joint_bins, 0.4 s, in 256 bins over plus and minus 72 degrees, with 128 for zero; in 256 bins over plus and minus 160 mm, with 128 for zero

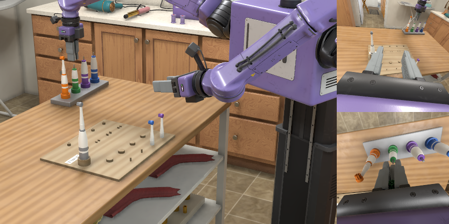R joints 141 56 -34 47 12 -82 -151, 350 -773 164, 0 0 -100, -89 -45 0, 13. L joints 139 23 29 114 87 -45 48, 480 -37 282, 15 -96 -25, -99 -15 -1, 42. Torso joints 786. Base. Camera 1300 1019 742, -57 -73 -37, -79 62 0

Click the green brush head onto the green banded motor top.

125 129 130 128 127 131 127 19 128 128 128 128 128 128 128 115 128 128 128 128
